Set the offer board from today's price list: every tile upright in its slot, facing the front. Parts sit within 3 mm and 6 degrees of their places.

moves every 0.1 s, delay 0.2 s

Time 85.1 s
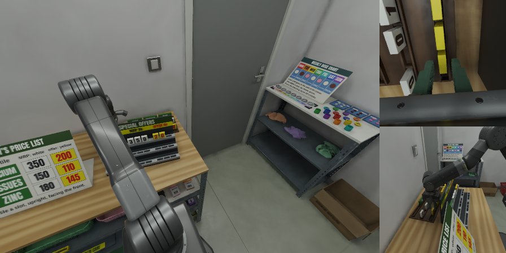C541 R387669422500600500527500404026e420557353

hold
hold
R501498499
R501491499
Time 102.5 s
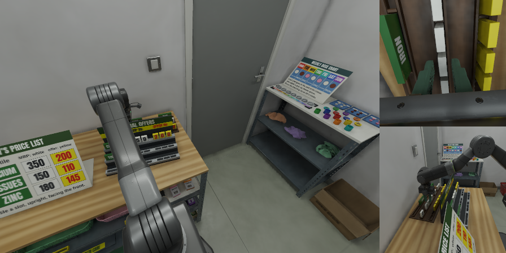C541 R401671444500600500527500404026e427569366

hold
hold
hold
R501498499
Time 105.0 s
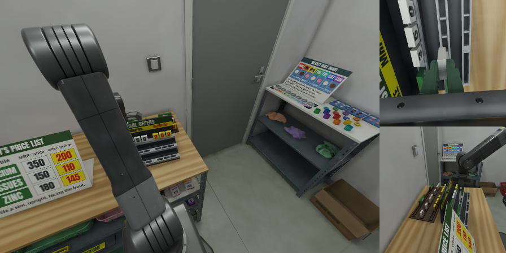C541 R420650385500600500527500404011e443524326

R501515498
R501506499
hold
hold
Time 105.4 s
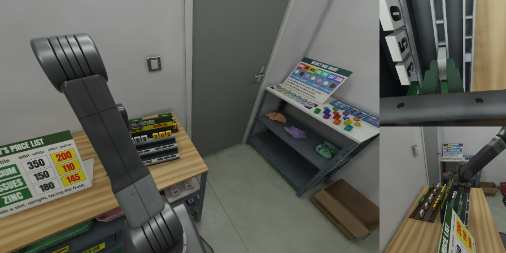C541 R420658385500600500527500404011e440527330

hold
R500501499
R500503499
R501504499
R501504499
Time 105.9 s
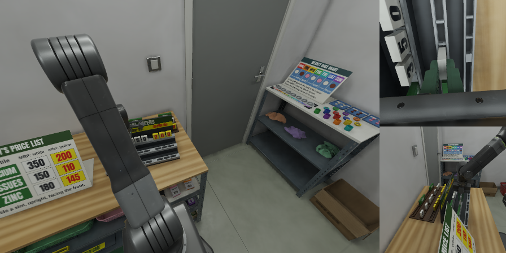C541 R420659385500600500527500404011e439527331

R501506499
R501507499
R501508499
R501507499
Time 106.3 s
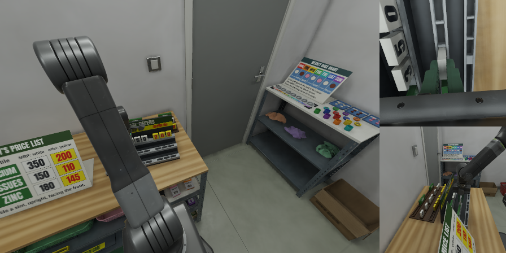C541 R420661385500600500527500404011e438528332

hold
hold
hold
R500500500500500500515
hold
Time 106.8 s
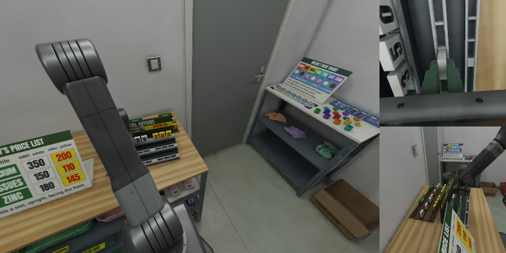C541 R420664385500600500527500404011e437530333

hold
hold
R501499499
hold
R501494499
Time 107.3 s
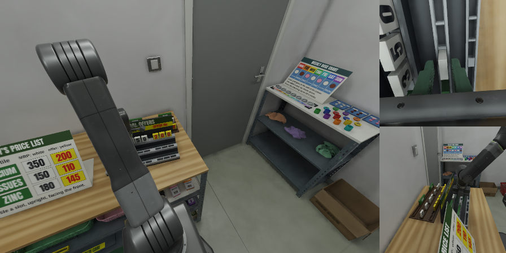C541 R420664385500600500527500404026e437530333

R501486499
R501472501
R502455506
R505446515
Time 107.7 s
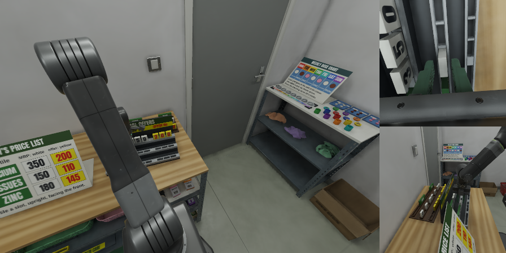C541 R420661385500600500527500404026e438528332

R508445526
R510453538
R513464549
R515479558
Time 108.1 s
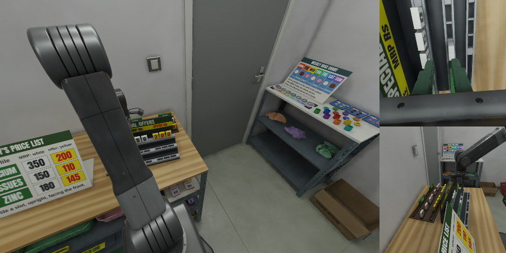C541 R422639392500600500527500404026e447522324

R517492562
R517504563
R517513561
R516522558
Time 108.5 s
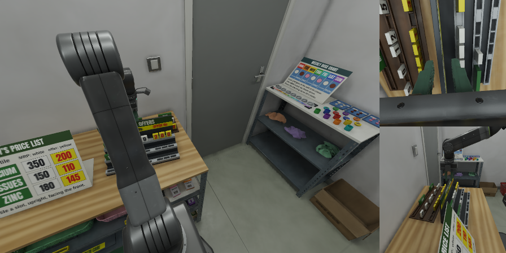C541 R429629416500600500527500404026e449527336

R514532553501499500500
R512542546
R510549538
R507550527
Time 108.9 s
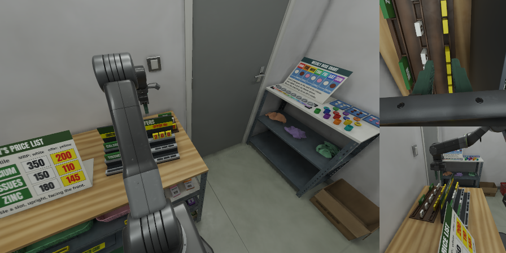C541 R437640444500600499527499404026e448549361

R504546515
R501536506
R500523501
R500512499
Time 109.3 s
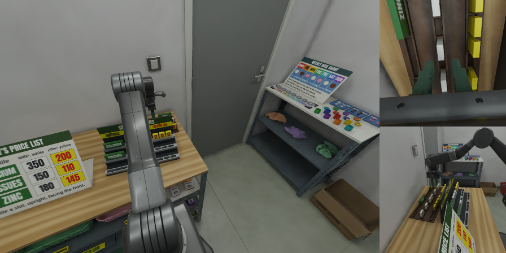C541 R440661455500600499527499404026e448564371

hold
hold
hold
hold
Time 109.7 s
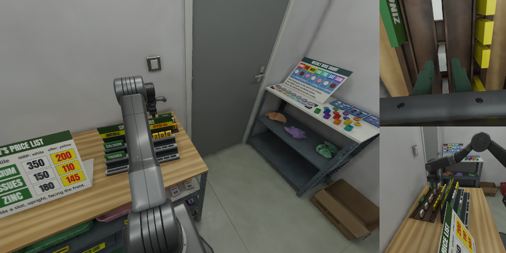C541 R440666455500600500528500404026e447566372

hold
R499499499
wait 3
R500507498
R500514499
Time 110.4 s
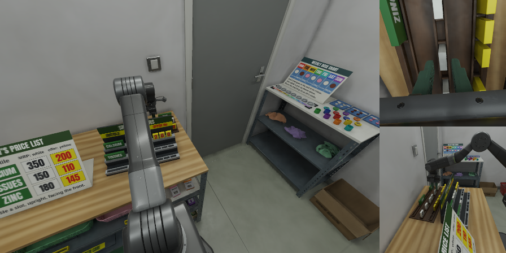C541 R439666455500600500527500404026e447565372

R500514499
R500510499500500500474
R500506498
hold
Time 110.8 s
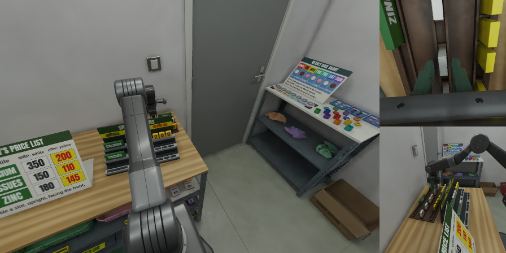C541 R439670455500600500527500404026e447568373

R500499499
hold
hold
R500497499
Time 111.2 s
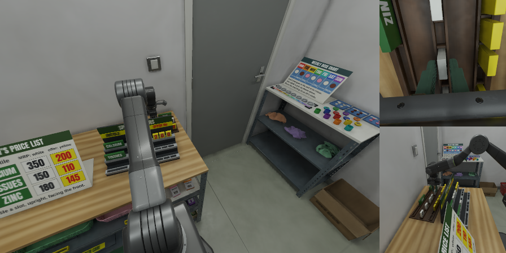C541 R439672455500600500527500404011e447569374

R500490499
R500480499
R500463499
R500448497
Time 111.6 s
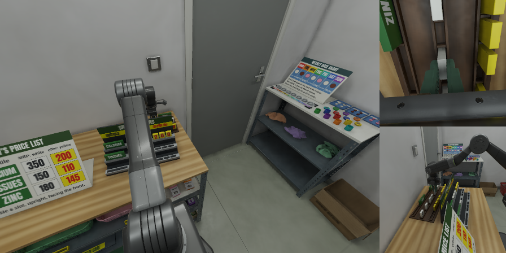C541 R439671455500600500527500404011e447568373

R499439491
R498437484
R497440474
R496445465
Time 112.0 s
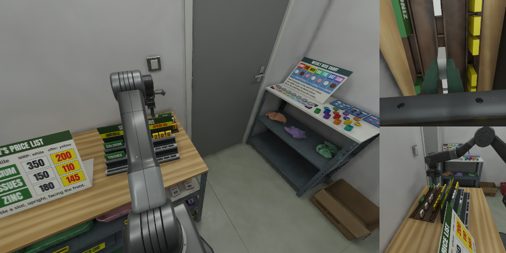C541 R439650453500600500527500404011e448557367

R494453455
R493463447
R492476441
R492489437
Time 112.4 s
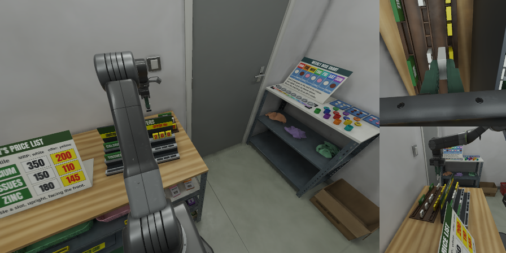C541 R437624436500600501527501404011e451534346

R492504436499501500500
R492517438
R492530444
R494539450
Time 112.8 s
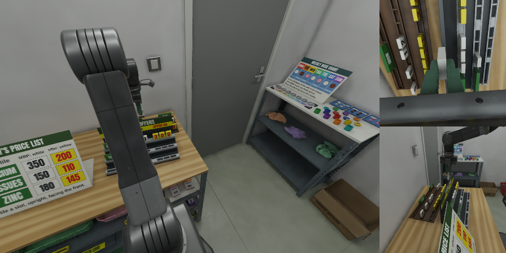C541 R433622410500600500527500404011e452521327

R496548461
R497552472
R498549484
R499541493
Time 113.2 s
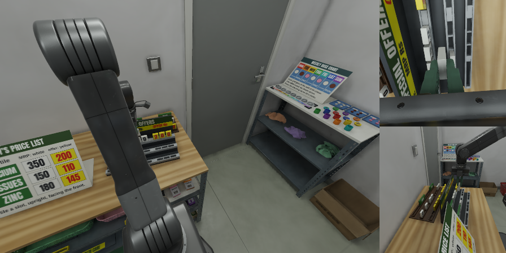C541 R430638392500600500527500404011e450520323

R501528498
R501516499
R501507499
hold
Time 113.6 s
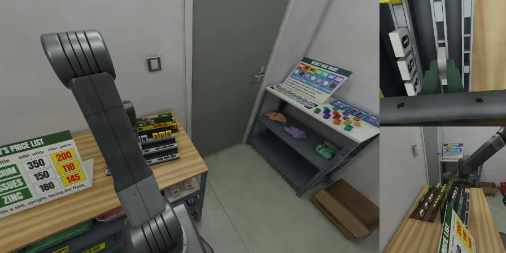C541 R429656387500600500527500404011e445526331

hold
hold
R500501499
R500503499
R501504499
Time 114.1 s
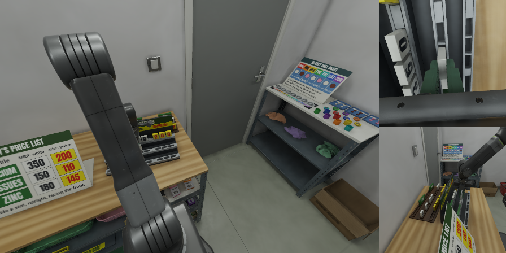C541 R429658387500600500527500404011e444526332

R501504499
R501506499
R500507499
R500507499
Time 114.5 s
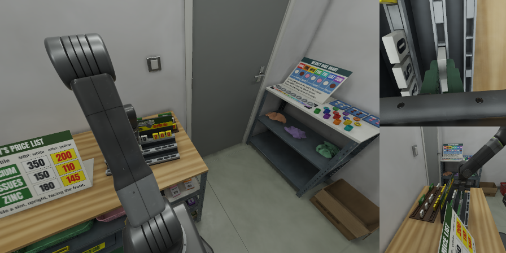C541 R429660387500600500527500404011e443527333

R501506499
R501504499
hold
hold
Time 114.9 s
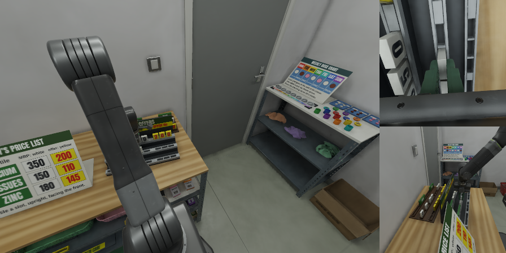C541 R429663387500600500527500404011e442529335

hold
R500499499500500500515
hold
hold
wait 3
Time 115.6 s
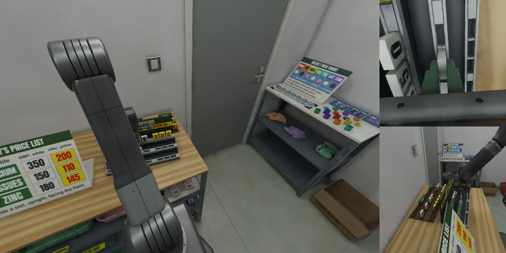C541 R429664387500600500527500404011e442529335

R501495499
R501487499
R499472501
R497456505
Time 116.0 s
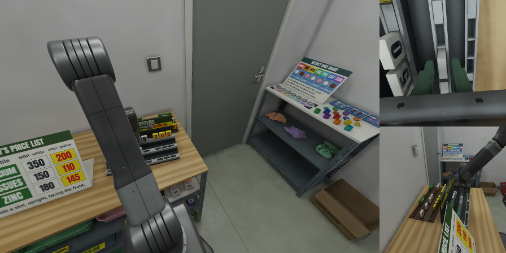C541 R429663387500600500527500404026e442529335

R492447512
R485445521
R478451530
R472460538
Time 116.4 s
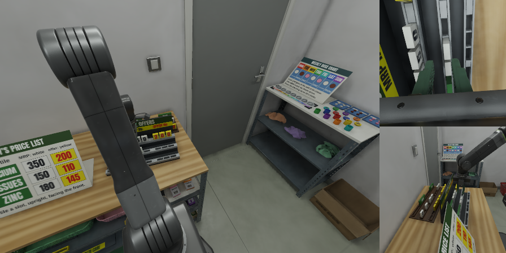C541 R427646390500600500527500404026e447523327

R467472545
R464484549
R463498550
R464513549
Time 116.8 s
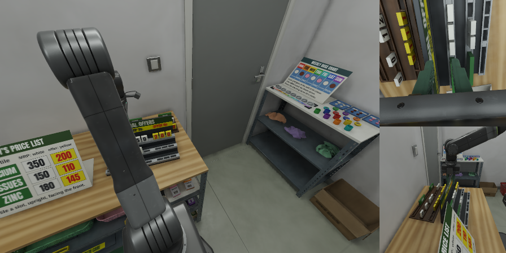C541 R416627407500600500527500404026e444525330

R467527546501499500500
R471539540
R477549532
R483555525
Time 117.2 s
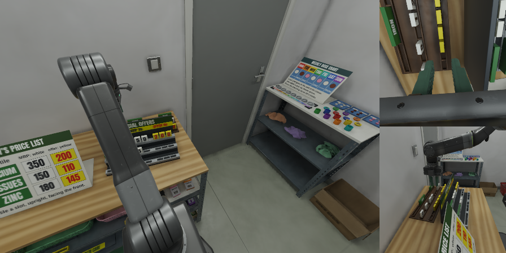C541 R399634431501600500527499404026e430548351

R488553517
R494547509
R498536503
R500523500
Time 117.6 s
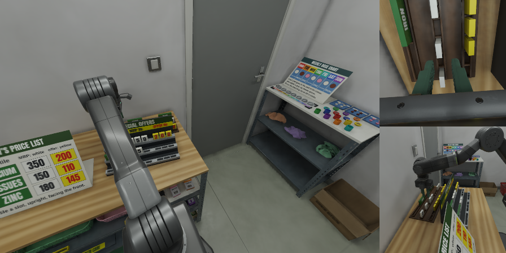C541 R392657441501600500527499404026e424565361

R500512500
R501505499
hold
hold
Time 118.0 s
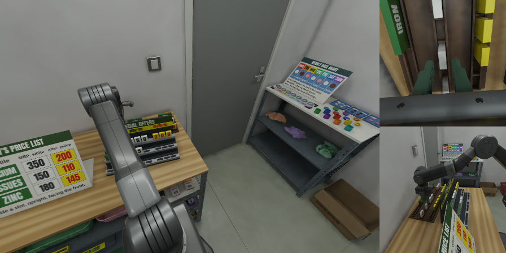C541 R391666441500600500527500404026e422568362

hold
hold
hold
R501499500
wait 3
R501506499
R501513499
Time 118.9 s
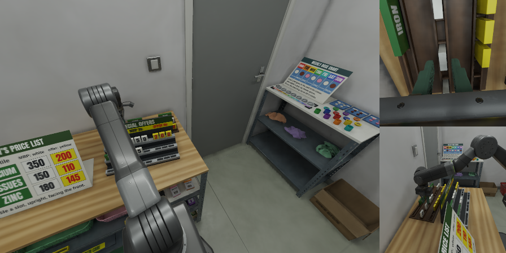C541 R392666441500600500527500404026e423569362

R501514499
R501511499500500500474
R501506499
hold
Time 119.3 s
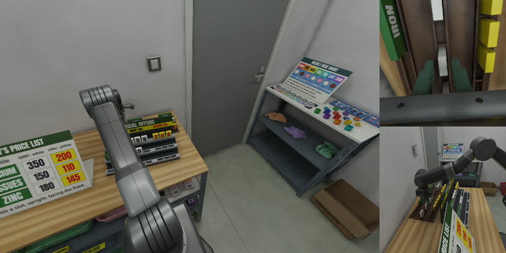C541 R392671441500600500527500404026e422571364

hold
hold
hold
R501497499
R501490499
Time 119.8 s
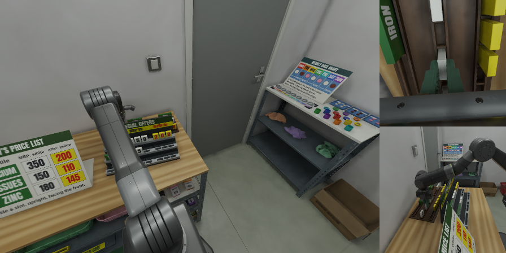C541 R392672441500600500527500404011e422572364

R501480499
R501463499
R502447498
R506438494
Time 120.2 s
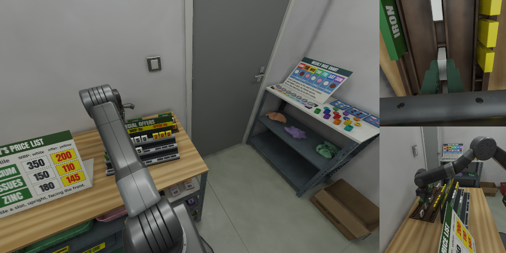C541 R392668441500600500527500404011e422569363

R511438488
R518441480
R525445473
R532453467
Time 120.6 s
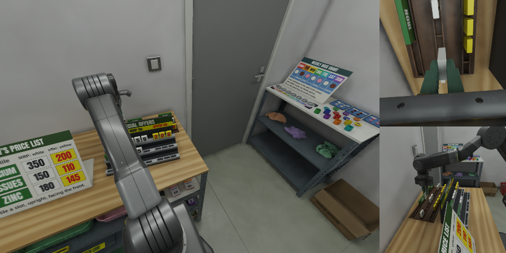C541 R395640438500600501527501404011e429551353

R537463461
R541477456
R544489453
R544504453499501500500
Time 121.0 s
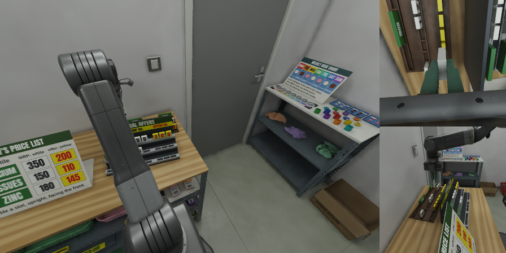C541 R407622425500600501527501404011e438535341

R543516454
R539529458
R535539463
R527549471
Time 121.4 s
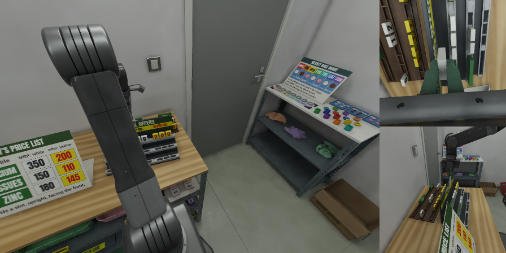C541 R428625402499600500526500404011e452520324

R520553479
R511549487
R505541494
R502529497
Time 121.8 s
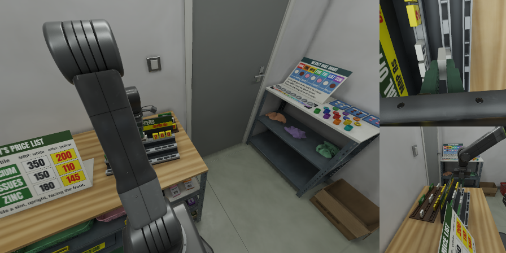C541 R438647391500600499526500404011e451523329

R500517499
R500506499
hold
R501499499
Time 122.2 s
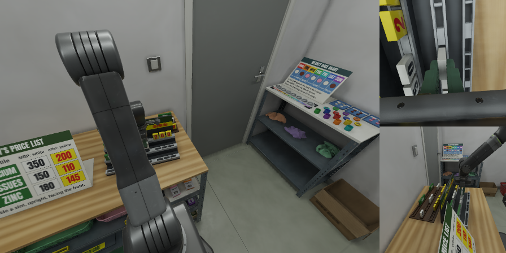C541 R439658390500600500527500404011e448526333

hold
R500500499
R500501499
R500502499
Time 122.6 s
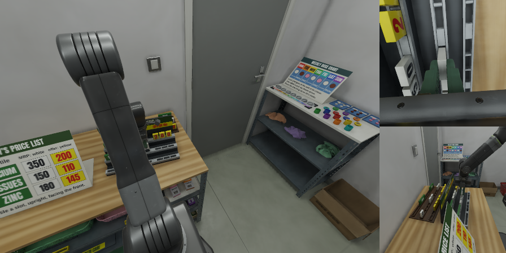C541 R439658390500600500527500404011e448526334

R501504499
R501505499
R500506499
R500507499
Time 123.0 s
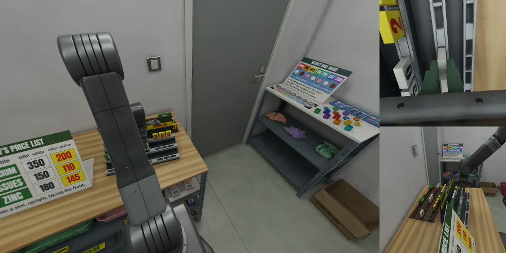C541 R439660390500600500527500404011e448527335

R501507499
R501506500
R501504499
R501501499
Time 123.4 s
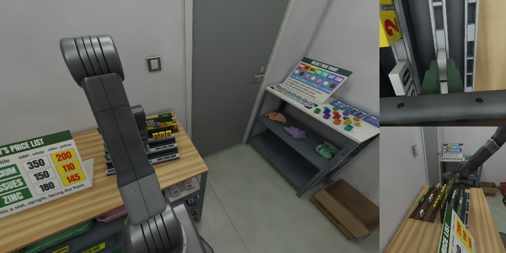C541 R439663390500600500527500404011e447529337

hold
hold
R500499500500500499515
hold
R501499499501500500500
